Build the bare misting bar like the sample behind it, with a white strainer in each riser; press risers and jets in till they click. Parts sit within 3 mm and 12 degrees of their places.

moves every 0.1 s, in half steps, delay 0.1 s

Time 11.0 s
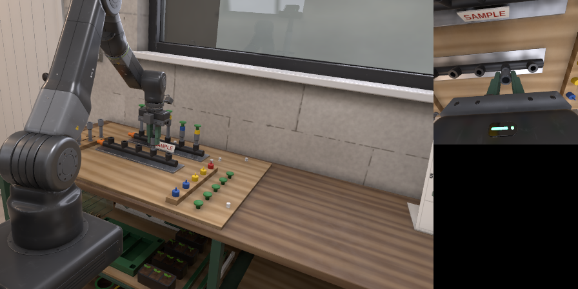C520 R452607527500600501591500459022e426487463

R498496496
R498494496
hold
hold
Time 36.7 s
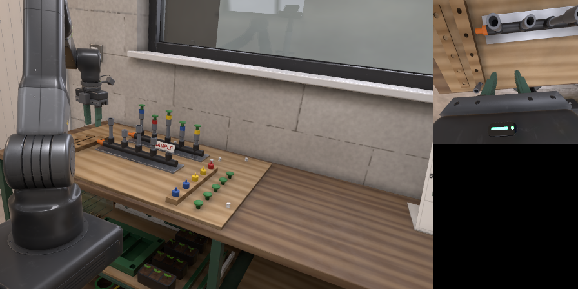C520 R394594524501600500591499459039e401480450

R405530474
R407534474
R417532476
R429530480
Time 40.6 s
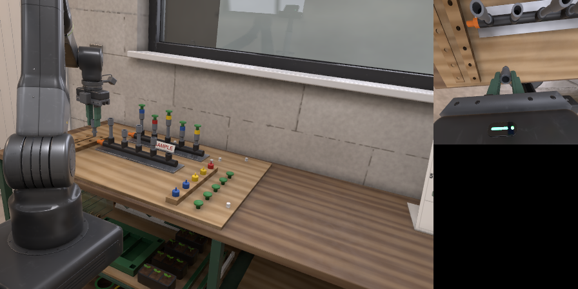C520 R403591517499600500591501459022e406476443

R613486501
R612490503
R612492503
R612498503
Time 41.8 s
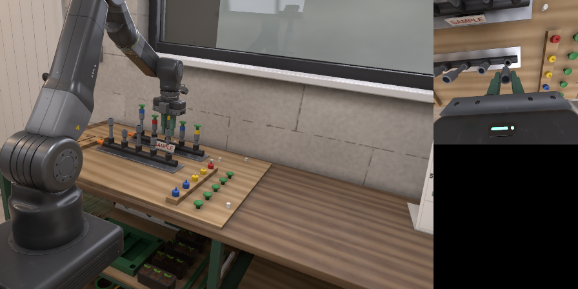C520 R467595520500600500591500459022e432482454

hold
hold
hold
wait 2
R496500500
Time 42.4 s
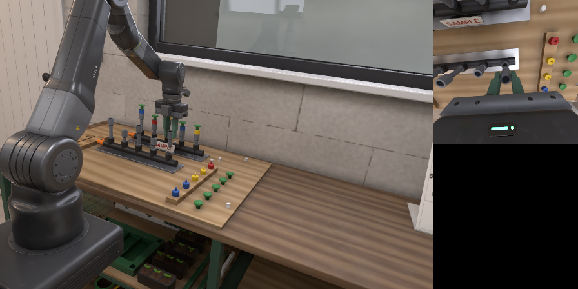C520 R468596520500600500591500459022e432482455

hold
hold
hold
R498514496
R498530494
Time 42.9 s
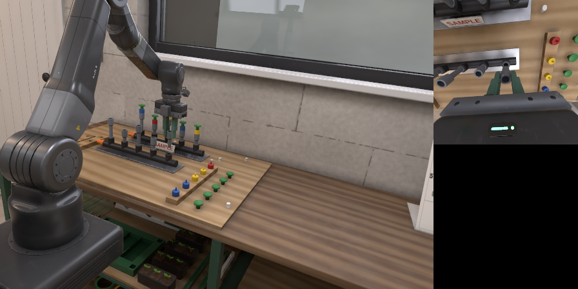C520 R468597520500600500591500459022e432482455

R498532496
R500524496
R501524497
R499526498
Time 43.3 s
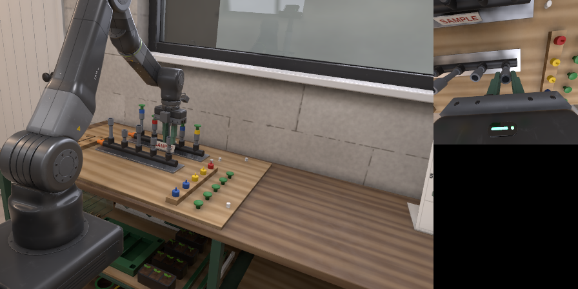C520 R468603519500600500591500459022e433484458

R499530498
R499530498
R499526498
hold
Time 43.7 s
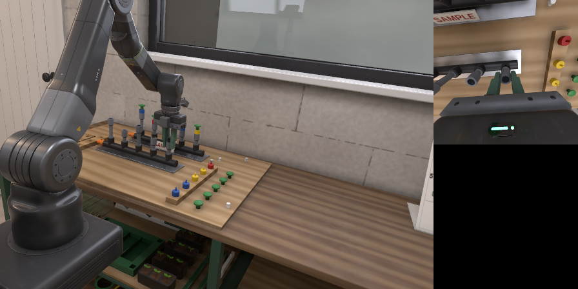C520 R468607519500600501591500459022e434486460

hold
hold
R499508498
R499498498
R499496498
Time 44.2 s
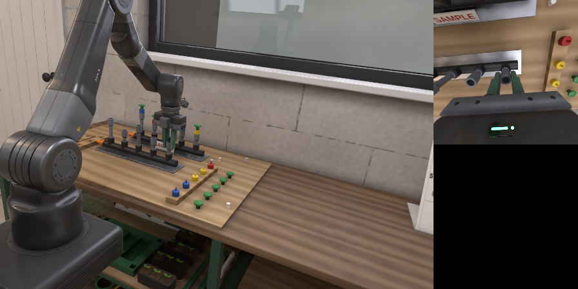C520 R468607519500600501591500459022e434486460

hold
hold
R499494498498500501510
hold
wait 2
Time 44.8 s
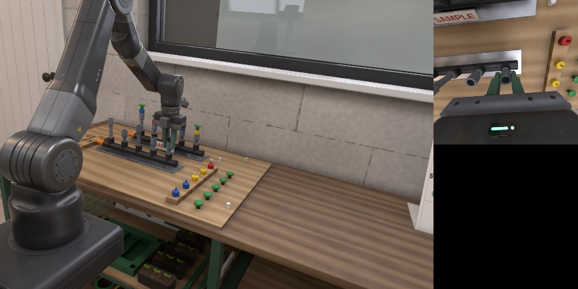C520 R468607520500600501591500459028e434486460

R499486498
R499460498
R506440500500500500497
R520434507
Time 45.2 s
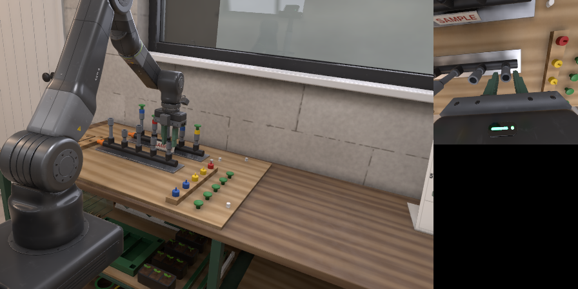C520 R468603520500600500591500459032e433484458

R545448520
R573468535
R592490544
R600504547
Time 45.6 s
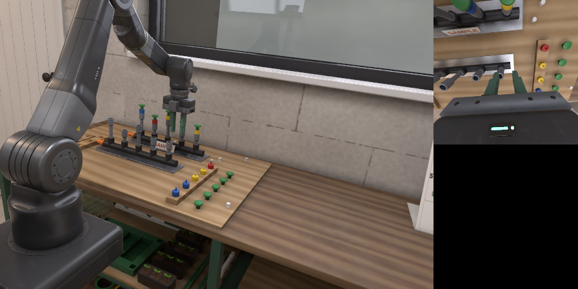C520 R477592524500600500591500459029e436484457

R599518546
R594530543
R581550538
R564574530
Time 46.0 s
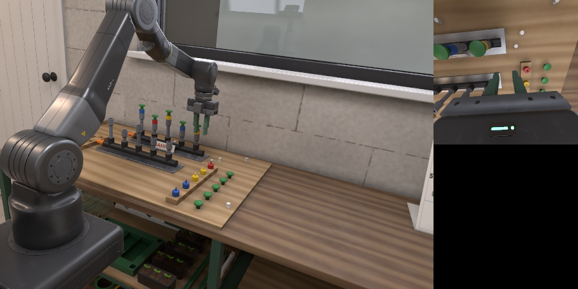C520 R498596534500600500591500459029e448496468

R543588519
R522586511
R506568504
R500544500
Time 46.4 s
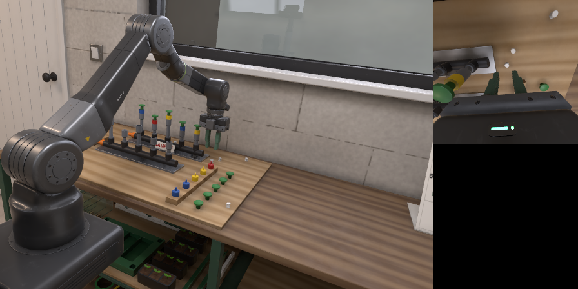C520 R508613539500600500591500459029e457509477

R499522498
R499508498
hold
hold
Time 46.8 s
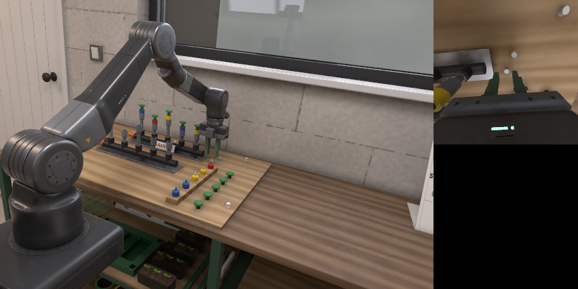C520 R509619539500600500591500459029e458512479

hold
R501514497
R503526497
R501526497
R499516498
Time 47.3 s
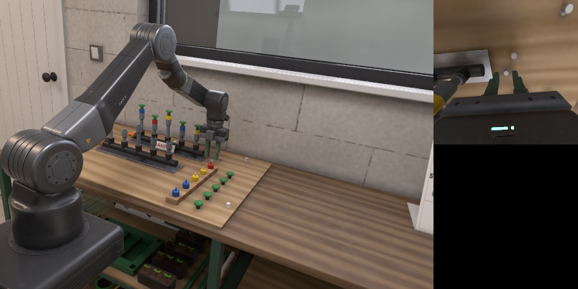C520 R509623539500600500591500459029e459513480

R498508496
hold
hold
R497498499500500500480
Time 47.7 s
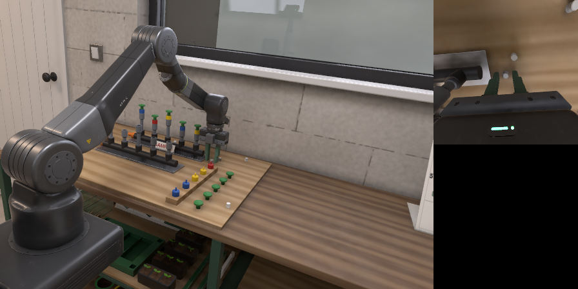C520 R509625539500600500591500459029e459514481

hold
hold
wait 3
R500498500
R500492500
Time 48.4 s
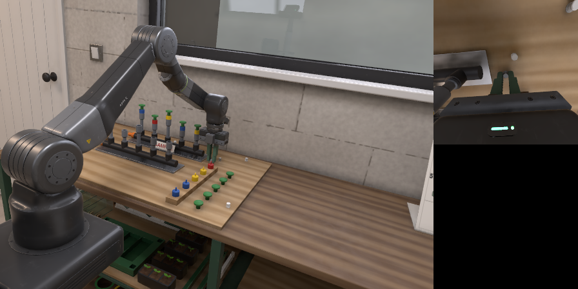C520 R509625539500600500591500459012e459514481

R499484498
R498468496
R497450497
R497424497
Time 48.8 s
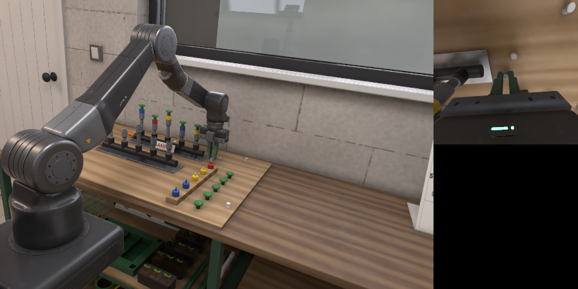C520 R509622539500600500591500459012e459513480

R494406496
R489396494
R482396492
R473400487
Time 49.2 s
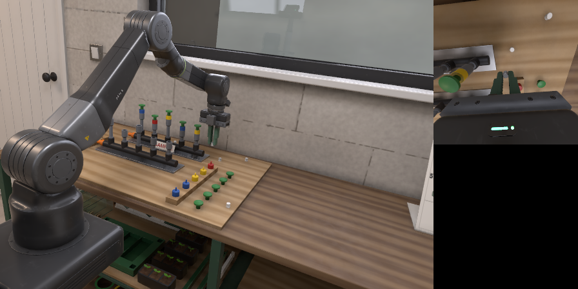C520 R508604538500600500591500459012e455504474

R462406481
R444424474
R428446467
R417480461
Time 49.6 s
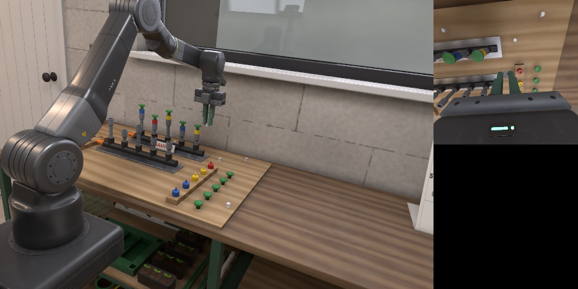C520 R500584535500600500591500459012e448493465

R411508457
R413532458
R419540460
R430540466
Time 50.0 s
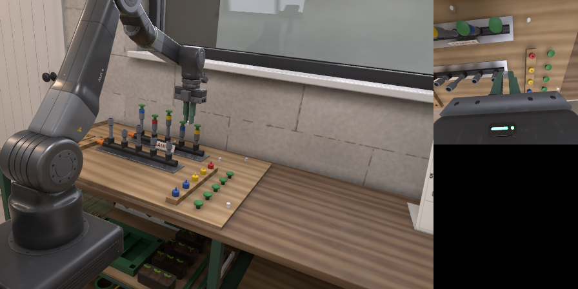C520 R482585526500600500591500459012e438484456

R443534472
R459522478
R474512485
hold
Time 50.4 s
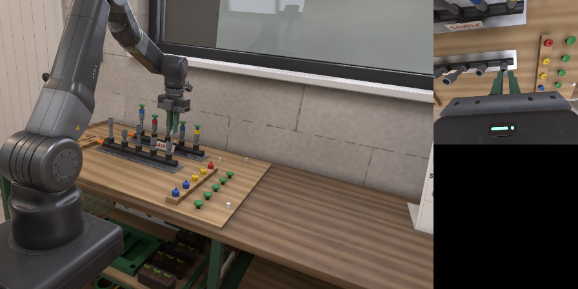C520 R469592520500600500591500459012e432482453

R497500497
hold
hold
hold
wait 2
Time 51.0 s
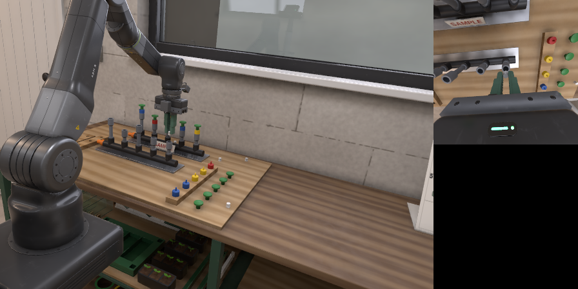C520 R468593520500600500591500459012e432481453

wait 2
R498516496
R498532494
R498532496
R499522498
R499516498
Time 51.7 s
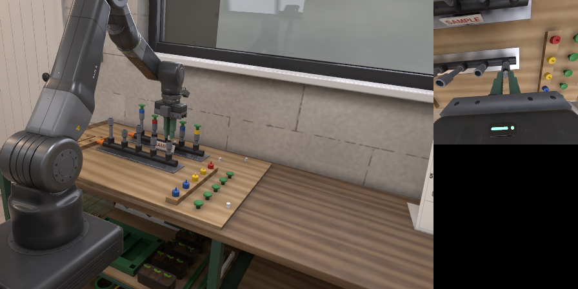C520 R468598519500600500591500459012e432483455

R499514498
hold
hold
hold
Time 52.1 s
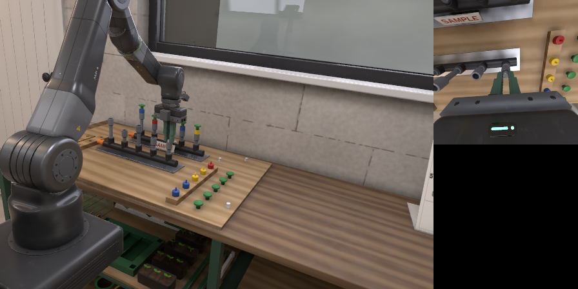C520 R468601519500600500591500459012e433484457

R499498498500500500510
hold
hold
hold
hold
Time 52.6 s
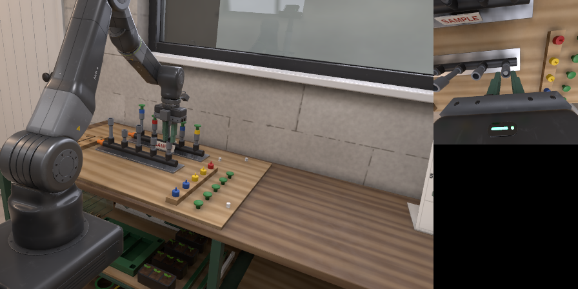C520 R468601519500600500591500459022e433484457

hold
R501496497
R501488497
R510478502500500500507
